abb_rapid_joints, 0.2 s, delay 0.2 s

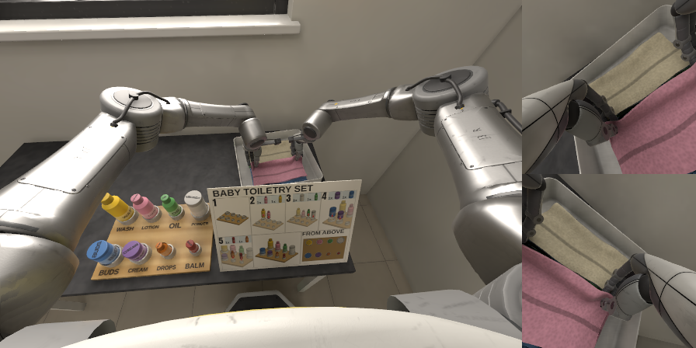R joints 80 44 -109 67 -93 33 -140, 709 -207 52, -21 -3 -98, 97 13 -21, 3, tips 18 44 133, 24 63 135, 7 63 135, -11 59 132. L joints 83 20 -99 60 -110 55 -103, 683 -20 52, -20 -2 -98, -97 -13 21, 2, tips 17 -44 133, 25 -61 135, 7 -63 136, -11 -56 132. Torso joints 799. Base. Head -4 52. Camera 133 -7 690, 61 -4 -79, -7 -100 0
T_ROB_R: MoveAbsJ [80.1,44.3,-109.0,66.6,-92.9,33.2,-140.5], vmax, fine, tool0;
T_ROB_R: g_MoveTo 3.0;
T_ROB_R: Set_thumb [17.6,44.1,132.7];
T_ROB_R: Set_index [24.0,63.2,135.0];
T_ROB_R: Set_middle [6.7,63.4,134.7];
T_ROB_R: Set_ring [-11.2,59.0,131.7];
T_ROB_L: MoveAbsJ [82.5,19.5,-99.2,60.0,-109.9,55.0,-102.9], vmax, fine, tool0;
T_ROB_L: g_MoveTo 2.1;
T_ROB_L: Set_thumb [17.5,-43.7,133.2];
T_ROB_L: Set_index [25.3,-60.9,135.0];
T_ROB_L: Set_middle [6.7,-63.1,135.5];
T_ROB_L: Set_ring [-11.1,-56.5,131.6];
Set_torso [798.9];
Set_base [0.0,0.0,0.0];
Set_head [-4.0,52.0];

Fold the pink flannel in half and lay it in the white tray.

T_ROB_R: MoveAbsJ [80.9,45.4,-109.7,69.0,-97.2,30.5,-135.9], vmax, fine, tool0;
T_ROB_R: g_MoveTo 25.1;
T_ROB_R: Set_thumb [15.4,28.8,134.7];
T_ROB_R: Set_index [25.1,70.3,135.9];
T_ROB_R: Set_middle [6.8,71.8,135.6];
T_ROB_R: Set_ring [-11.3,71.1,131.7];
T_ROB_L: MoveAbsJ [83.5,20.0,-100.2,62.6,-113.2,54.6,-97.9], vmax, fine, tool0;
T_ROB_L: g_MoveTo 24.2;
T_ROB_L: Set_thumb [15.4,-29.6,134.8];
T_ROB_L: Set_index [25.0,-71.2,135.8];
T_ROB_L: Set_middle [6.8,-71.2,135.8];
T_ROB_L: Set_ring [-11.2,-70.5,131.5];
Set_base [0.0,-0.2,0.0];
